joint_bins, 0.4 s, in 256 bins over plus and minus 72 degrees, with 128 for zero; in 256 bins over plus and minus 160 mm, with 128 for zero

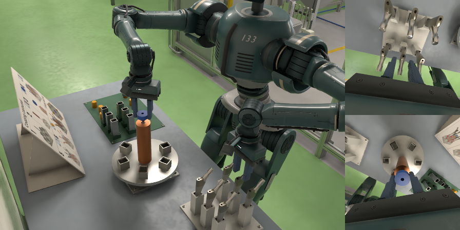R joints 98 23 -93 95 -82 90 -149, 454 -52 244, 0 0 -100, 65 -76 0, 37. L joints 112 71 -122 133 -93 77 -126, 327 274 168, 1 0 -100, -11 -99 0, 33. Torso joints 456. Base. Camera 945 751 895, -50 -65 -57, -80 60 1

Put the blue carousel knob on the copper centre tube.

127 128 127 128 127 127 128 62 128 128 128 128 128 128 128 76 128 128 128 128
